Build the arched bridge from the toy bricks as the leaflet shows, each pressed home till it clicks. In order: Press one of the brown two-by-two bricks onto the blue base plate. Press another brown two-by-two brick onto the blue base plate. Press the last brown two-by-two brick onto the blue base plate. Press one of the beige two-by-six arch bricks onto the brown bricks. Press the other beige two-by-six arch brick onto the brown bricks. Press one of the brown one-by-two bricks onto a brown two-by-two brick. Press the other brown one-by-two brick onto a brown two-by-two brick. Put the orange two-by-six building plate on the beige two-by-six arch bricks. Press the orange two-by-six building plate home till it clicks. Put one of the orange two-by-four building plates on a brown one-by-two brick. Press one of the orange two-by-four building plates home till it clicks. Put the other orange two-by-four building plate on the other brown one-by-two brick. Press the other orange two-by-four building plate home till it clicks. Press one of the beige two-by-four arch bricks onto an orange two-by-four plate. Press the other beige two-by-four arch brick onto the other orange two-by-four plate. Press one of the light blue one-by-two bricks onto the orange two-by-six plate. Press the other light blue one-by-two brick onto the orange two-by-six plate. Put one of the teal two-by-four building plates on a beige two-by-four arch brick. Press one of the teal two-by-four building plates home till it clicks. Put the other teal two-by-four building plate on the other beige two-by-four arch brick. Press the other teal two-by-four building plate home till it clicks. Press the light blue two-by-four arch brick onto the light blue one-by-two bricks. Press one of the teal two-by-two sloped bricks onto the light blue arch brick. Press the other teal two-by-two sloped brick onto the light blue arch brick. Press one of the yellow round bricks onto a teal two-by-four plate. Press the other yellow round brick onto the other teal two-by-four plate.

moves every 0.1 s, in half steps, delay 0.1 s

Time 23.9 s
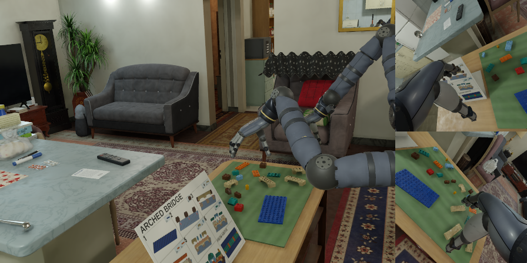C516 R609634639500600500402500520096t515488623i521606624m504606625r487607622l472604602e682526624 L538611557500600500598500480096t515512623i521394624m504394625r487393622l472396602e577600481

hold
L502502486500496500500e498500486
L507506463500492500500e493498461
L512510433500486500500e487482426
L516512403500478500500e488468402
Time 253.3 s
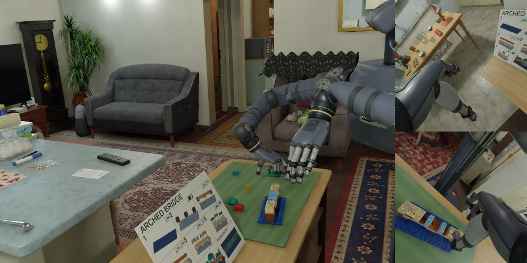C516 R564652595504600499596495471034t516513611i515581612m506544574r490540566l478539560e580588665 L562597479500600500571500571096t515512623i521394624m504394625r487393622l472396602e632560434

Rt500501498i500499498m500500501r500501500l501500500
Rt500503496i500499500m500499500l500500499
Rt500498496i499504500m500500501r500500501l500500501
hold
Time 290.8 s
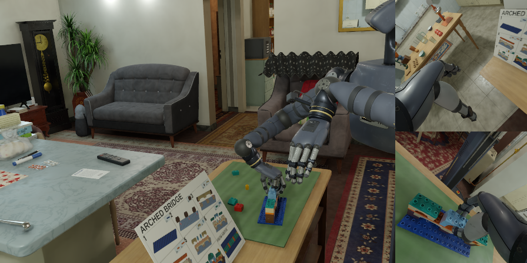C516 R566671601506600501595495469027t516524624i524565625m506566625r490543556l478541551e593612662 L562597479500600500571500571096t515512623i521394624m504394625r487393622l472396602e632560434

R502502502t500497500i500503500m500503500
R502498502t500496500i500504500m500504500
R502486502t500490500i500512500m500512500r500499502l500500503
R504476502i500511500r500499506l500499503
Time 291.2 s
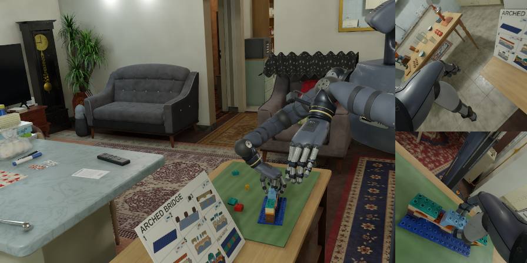C516 R566670601506600501595495469035t515520624i524570625m506570625r490542556l478541551e593612662 L562597479500600500570500571096t515512623i521394624m504394625r487393622l472396602e632560434

R504474500t500495500m500508500r500499505l501498506
R502476500i500503500l500499504e479492489
R502484500r500500502
Rr500500502l500500502
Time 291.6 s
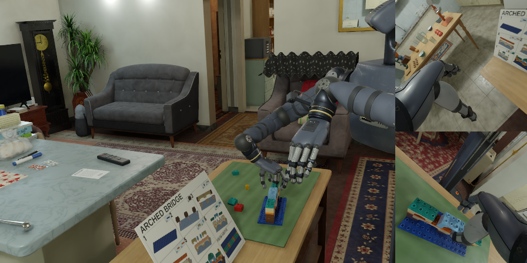C516 R566664601505600501595495469052t515513624i524580625m506580625r490540562l478540557e592610664 L562597479500600500571500571096t515512623i521394624m504394625r487393622l472396602e632560434

Rr500500502
Rr500500502
Rr500500502l501500501
R504492502r500500502e488498482 L502490502e491494505
R502476502e488482482 L502474502e491478505
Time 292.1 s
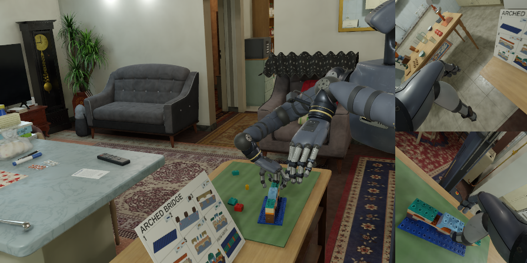C516 R566664601506600501595495469052t515513624i524580625m506580625r490540565l479539559e592609664 L562596479500600500571500571096t515512623i521394624m504394625r487393622l472396602e632560434

R502462502l500500501e488472482 L504460502e491466505
R504456502e488470482 L506454501e491462505
R504458502e488470482 L504456500e491464505
R502468500e488472480 L504468502e491468505
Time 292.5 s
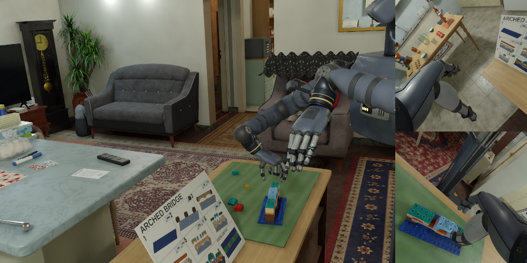C516 R566655601506600501595495469052t515513624i524580625m506580625r490540566l478539560e592602664 L562587479500600500571500571096t515512623i521394624m504394625r487393622l472396602e632552434

R502484500e488486478 L504486502e491482505
hold
hold
L502500502
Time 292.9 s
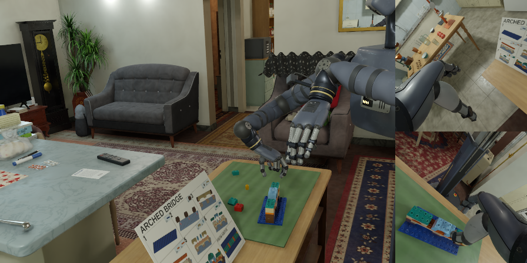C516 R566652601506600501595495469052t515513624i524580625m506580625r490540566l478539560e592596664 L562584479500600500570500571096t515512623i521394624m504394625r487393622l472396602e632547434

hold
R504502502500502500500m500501500
R500504504500510500500
R493506507500522500500
R487510510500540500500
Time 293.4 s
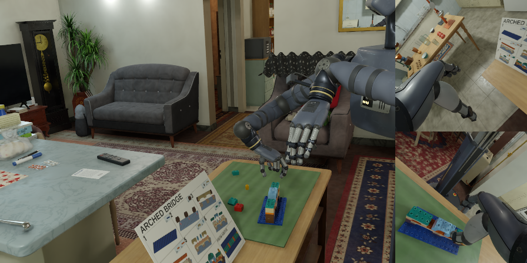C516 R566652601506600501594495466052t515513624i524580625m506581625r490540566l478539560e592596665 L562584479500600500571500571096t515512623i521394624m504394625r487393622l472396602e632547434

R482512514500554502500
R480516518500564502500
R478518517500570502500
R476518517500572502500
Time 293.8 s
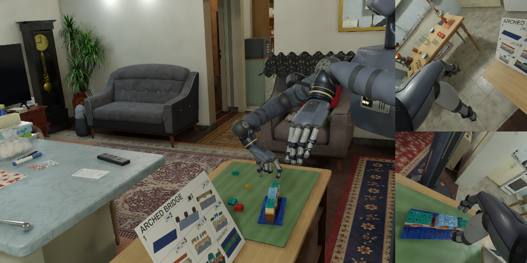C516 R561654603505600499575495434053t515513624i524580625m506581625r490540566l478539560e598594670 L562584479500600500571500571096t515512623i521394624m504394625r487393622l472396602e632547434

R476520517498572502500
R476522519498574502500
R476524519500574502500
R476524517500572502500
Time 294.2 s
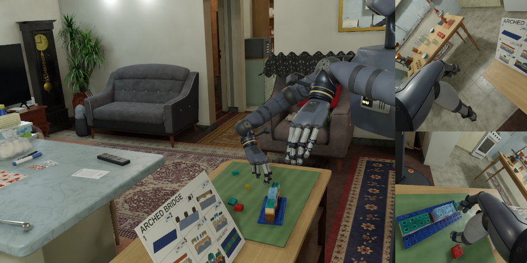C516 R555659607504600496529495404053t515513624i524580625m506581625r490540566l478539560e606589678 L562584479500600500571500571096t515512623i521394624m504394625r487393622l472396602e632547434

R478526517500572502500
R478526517500572502500e511496505
R476526517500574502500
R476528517500572502500e509520495
